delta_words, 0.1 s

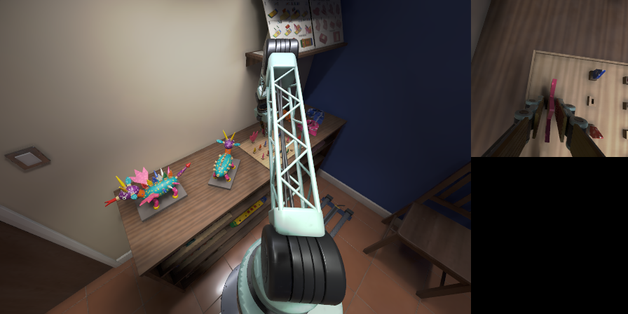R 248 782 1099, 19 97 16, 65 -1 -76, 26. Camera 832, 0 70 71, 100 0 0

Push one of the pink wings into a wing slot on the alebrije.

R right 1 away 2 tipaway 1
